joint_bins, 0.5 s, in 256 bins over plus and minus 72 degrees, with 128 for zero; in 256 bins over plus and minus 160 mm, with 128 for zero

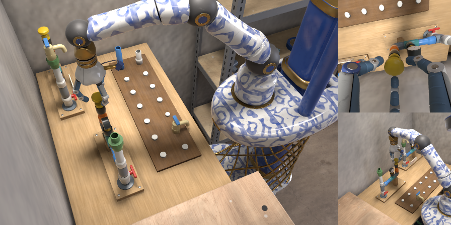R joints 6 39 -11 66 8 76 -66, 606 -114 276, -1 1 -100, 65 76 0, 52, tips 0 -34 146, 30 17 146, -29 17 147. Torso joints 553. Base. Camera 681 648 1091, -25 -58 -78, -91 40 0

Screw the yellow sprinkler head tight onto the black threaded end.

132 127 137 128 122 128 90 76 128 131 128 125 127 128 132 125 128 128 128 128 128
